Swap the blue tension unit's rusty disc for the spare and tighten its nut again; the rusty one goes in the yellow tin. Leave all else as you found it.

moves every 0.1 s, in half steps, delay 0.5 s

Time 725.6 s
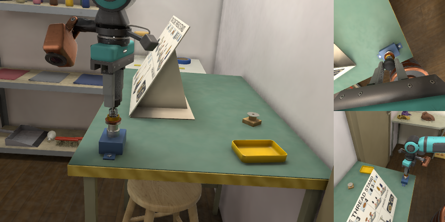C522 R475559403500600500473500404029

R555480496500592500500
R569490497500602500500
R573498496500606500500
R575502496500606498500
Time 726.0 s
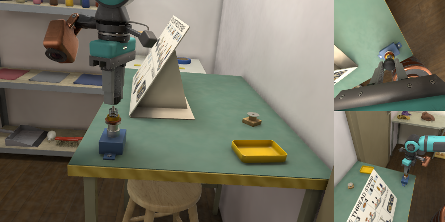C522 R475556403500600500460500409029

R569514495500606498500
R559530496500606498500
R540560498500606498500
R524584499500606498500
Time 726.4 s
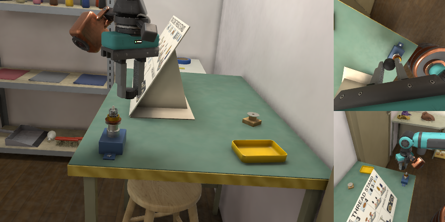C522 R487554402499600500414499448029

R510604501500602498500
R502608500500594500500
R498590500500574500500
R498566500500552500500
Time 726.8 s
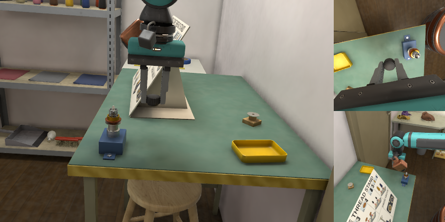C522 R498559401500600500401500512029

R498540500500528498500
R498524500
R496510500
R498502500500500500516
